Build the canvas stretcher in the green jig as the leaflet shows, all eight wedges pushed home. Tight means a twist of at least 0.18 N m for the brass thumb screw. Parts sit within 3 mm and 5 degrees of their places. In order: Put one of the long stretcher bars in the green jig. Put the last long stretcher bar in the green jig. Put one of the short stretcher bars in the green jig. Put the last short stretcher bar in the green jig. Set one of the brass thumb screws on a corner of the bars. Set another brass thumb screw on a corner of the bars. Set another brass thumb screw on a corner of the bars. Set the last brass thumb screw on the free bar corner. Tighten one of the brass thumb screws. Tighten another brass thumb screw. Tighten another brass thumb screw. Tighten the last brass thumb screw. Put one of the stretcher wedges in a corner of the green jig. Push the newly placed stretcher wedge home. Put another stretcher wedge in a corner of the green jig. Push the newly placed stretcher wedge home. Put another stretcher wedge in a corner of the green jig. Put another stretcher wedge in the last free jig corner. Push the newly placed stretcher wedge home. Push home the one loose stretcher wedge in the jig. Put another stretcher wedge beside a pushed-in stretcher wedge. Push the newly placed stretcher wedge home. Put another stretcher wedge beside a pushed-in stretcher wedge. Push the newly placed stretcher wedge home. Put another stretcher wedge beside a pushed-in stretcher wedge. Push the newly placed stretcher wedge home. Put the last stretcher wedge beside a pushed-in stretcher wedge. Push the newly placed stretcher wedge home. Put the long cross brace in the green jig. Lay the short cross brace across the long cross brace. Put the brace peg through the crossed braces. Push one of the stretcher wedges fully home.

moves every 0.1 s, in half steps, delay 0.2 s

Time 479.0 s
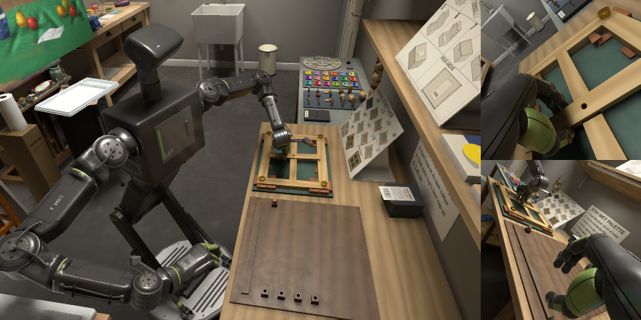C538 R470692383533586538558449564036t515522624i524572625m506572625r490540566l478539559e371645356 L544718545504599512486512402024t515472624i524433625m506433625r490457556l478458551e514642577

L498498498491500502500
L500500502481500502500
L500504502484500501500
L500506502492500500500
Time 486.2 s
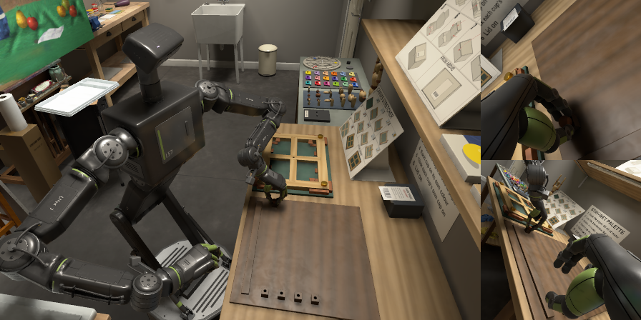C538 R470692382533586538558449564036t515522624i524572625m506572625r490540566l478539559e371645356 L527718472501600501401501514010t516468624i524443626m506442625r490460558l479460553e527660546

L497484504r499499499l500499499
L497478504
L499470504i499505499m500505498r500498499
L503456505e509476506
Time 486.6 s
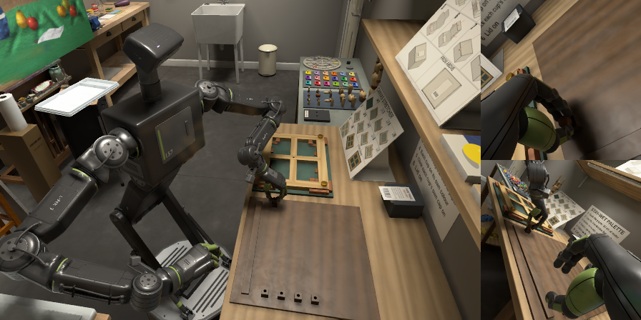C538 R470692382533586538558449564036t515522624i524572625m506572625r490540566l478539559e371645356 L526716472501600501401501514010t515468624i524445625m506442625r490459556l478459551e527659547

L510444512e509466518
L530456534e497458548
L551474561
L568488578
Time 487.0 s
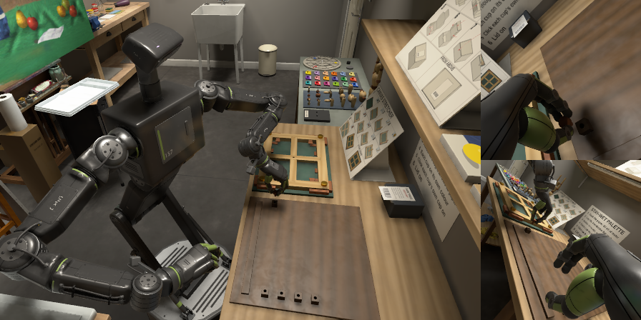C538 R470692382533586538558449564036t515522624i524572625m506572625r490540566l478539559e371645356 L529706476501600501401501514010t515469624i524445626m506443625r490457556l478459551e528652551

L575496588
L571498595
L564498600
L551498606
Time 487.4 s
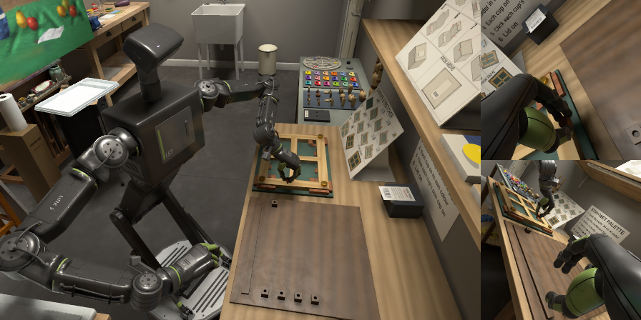C538 R470692383533586538558449564036t515522624i524572625m506572625r490540566l478539559e371645356 L545705494501600502401501515010t515469624i524445626m506443625r490457556l478459551e518641572

L536498611
L520498616
L510498618
L503498611e420450544
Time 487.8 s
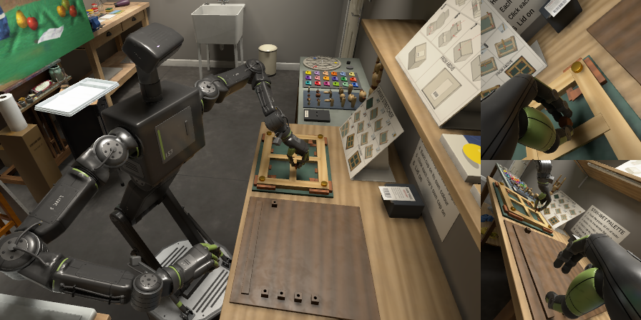C538 R470692383533586538558449564036t515522624i524572625m506572625r490540566l478539559e371645356 L553705518501600502401501515010t515469624i524445626m506443625r490457556l478459551e502629587

L499500598
L499510579
L498524561
L500532533
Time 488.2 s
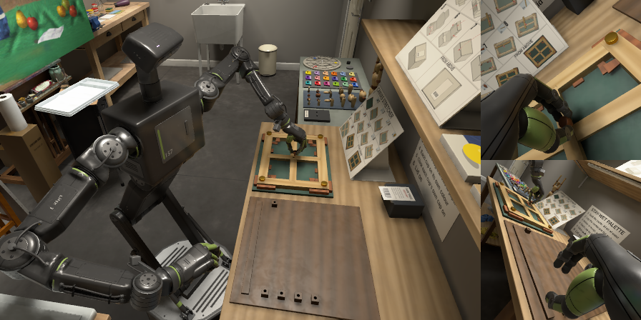C538 R470692383533586538558449564036t515522624i524572625m506572625r490540566l478539559e371645356 L554706540501600502401501515010t515469624i524445626m506443625r490457556l478459551e488620594

L500532512t499492498i499503499
L500520502
hold
L498498498
